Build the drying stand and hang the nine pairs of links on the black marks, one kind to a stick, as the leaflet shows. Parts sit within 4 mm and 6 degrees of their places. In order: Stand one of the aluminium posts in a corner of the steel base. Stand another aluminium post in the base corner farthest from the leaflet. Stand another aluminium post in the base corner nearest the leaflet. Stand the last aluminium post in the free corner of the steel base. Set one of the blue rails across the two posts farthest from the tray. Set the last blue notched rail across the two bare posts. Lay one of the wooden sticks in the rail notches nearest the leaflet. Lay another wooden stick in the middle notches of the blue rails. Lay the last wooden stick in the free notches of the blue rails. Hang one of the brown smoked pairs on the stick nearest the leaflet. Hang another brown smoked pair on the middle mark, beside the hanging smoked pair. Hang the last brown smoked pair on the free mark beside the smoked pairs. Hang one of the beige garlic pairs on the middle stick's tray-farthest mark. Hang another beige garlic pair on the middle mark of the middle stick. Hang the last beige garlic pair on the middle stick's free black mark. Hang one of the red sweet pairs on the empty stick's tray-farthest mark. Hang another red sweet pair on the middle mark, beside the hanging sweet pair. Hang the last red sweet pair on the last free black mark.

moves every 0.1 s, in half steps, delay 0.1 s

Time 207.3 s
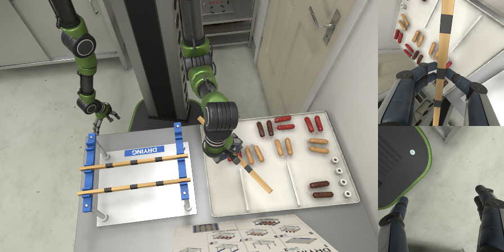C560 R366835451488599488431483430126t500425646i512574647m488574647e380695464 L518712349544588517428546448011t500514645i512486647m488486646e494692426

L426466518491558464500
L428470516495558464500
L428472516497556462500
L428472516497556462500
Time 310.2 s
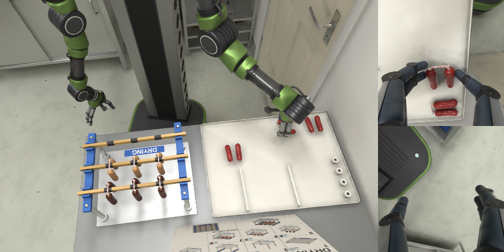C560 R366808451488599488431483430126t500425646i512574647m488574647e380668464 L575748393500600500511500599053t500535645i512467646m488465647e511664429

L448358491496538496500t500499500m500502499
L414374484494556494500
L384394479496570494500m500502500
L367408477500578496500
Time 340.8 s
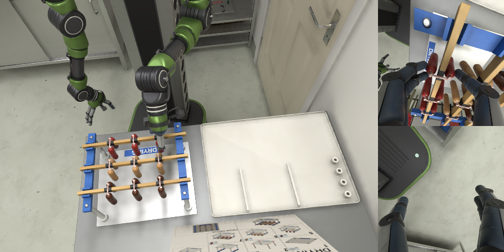C560 R366808451488599488431483430126t500425646i512574647m488574647e380668464 L459713363483599499527503404051t500535646i512465647m488468647e496667460

L500500502
hold
hold
hold
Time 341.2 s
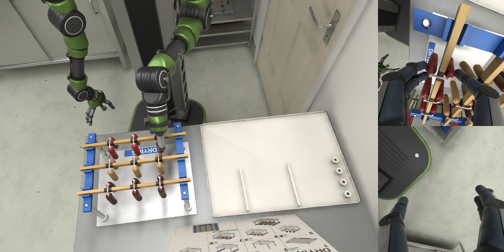C560 R366808451488599488431483430126t500425646i512574647m488574647e380668464 L459713363483599498527503404051t500535646i512466647m488468647e496667460

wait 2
Lt500499500i500501500
Lt500499500i500500501
Lt500502500i500498500m500498500
Lt500503500i500497500m500497500
Lt500504500i500496500m500495500
Li500498500m500495500
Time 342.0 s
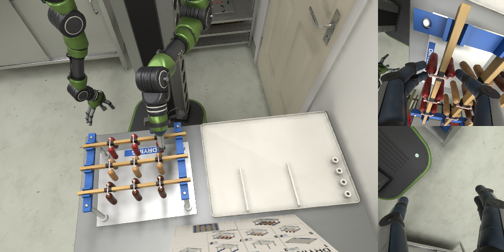C560 R366808451488599488431483430126t500425646i512574647m488574647e380668464 L459713363483599499527503404055t500537646i512463647m488467647e496667460

Lm500496500
hold
L500488502
L500468502
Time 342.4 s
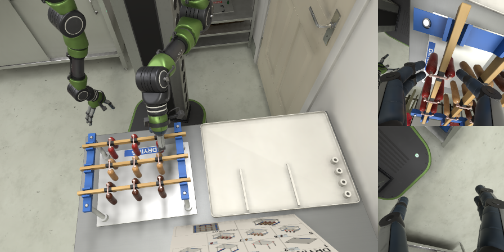C560 R366808451488599488431483430126t500425646i512574647m488574647e380668464 L459713363483599499527503404060t500539646i512462647m488462647e496667460

L508440502500496500500
L520416502500490498500
L550410501500480494500
L584420502502470492500
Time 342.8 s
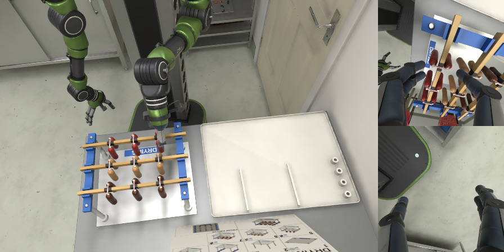C560 R366808451488599488431483430126t500425646i512574647m488574647e380668464 L461702363484599498530503405060t500539646i512462647m488462647e495667460

L616438503504460490500
L634456503504452488500
L642468503506448488500
L644480503506448486500
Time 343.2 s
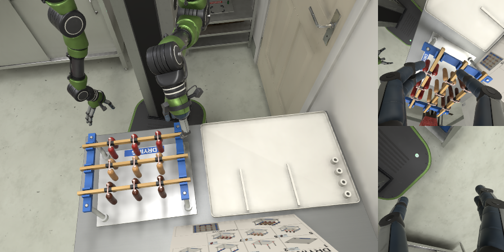C560 R366808451488599488431483430126t500425646i512574647m488574647e380668464 L480692363490599496552502415060t500539646i512462647m488462647e493667459

L636486503506452488500
L626492503506458488500
L610496504506466490500
L594498502504474492500
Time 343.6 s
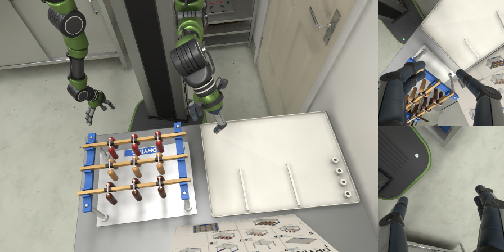C560 R366808451488599488430483430126t500425646i512574647m488574647e380668464 L503690364496600498574501432060t500539646i512462647m488462647e490668457

L574500502504480494500
L556500503502486496500
L536500501
hold
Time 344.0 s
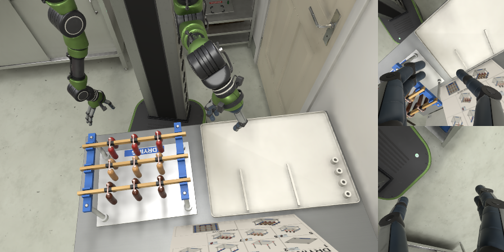C560 R366808451488599488431483430126t500425646i512574647m488574647e380668464 L516690364499600500581500441060t500539646i512462647m488462647e489668453

hold
L502500502
hold
hold
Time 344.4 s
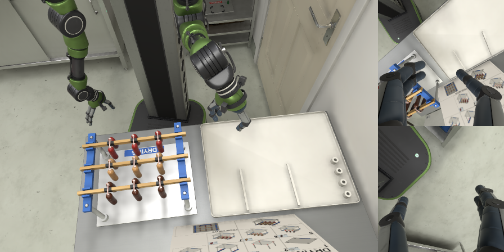C560 R366808451488599488431483430126t500425646i512574647m488574647e380668464 L517690364500600499581500442060t500539646i512462647m488462647e489668452

hold
hold
hold
hold
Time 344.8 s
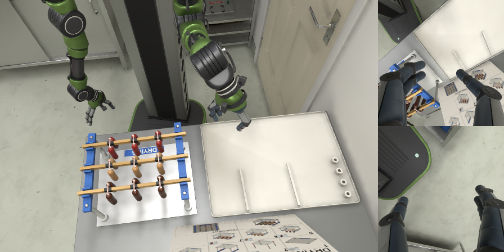C560 R366808451488599488431483430126t500425646i512574647m488574647e380668464 L517690364500600499581500442060t500539646i512462647m488462647e489668452

hold
